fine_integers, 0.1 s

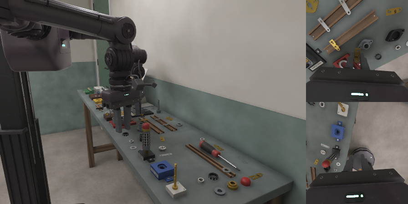R 382 -359 171, 0 0 -100, -77 -64 0, 23. L 445 62 83, 1 -2 -100, -33 -94 2, 17. Base. Camera 409 -974 411, 10 96 -26, 99 -11 -1
38171,-35937,17099,-28446,13289,-21,2251,44547,6180,8345,30787,-5202,270,1746,0,0,0

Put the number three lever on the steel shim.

38177,-35983,17078,-28444,13294,-15,2251,41063,8046,8290,29523,-9930,303,1254,-4,2,0
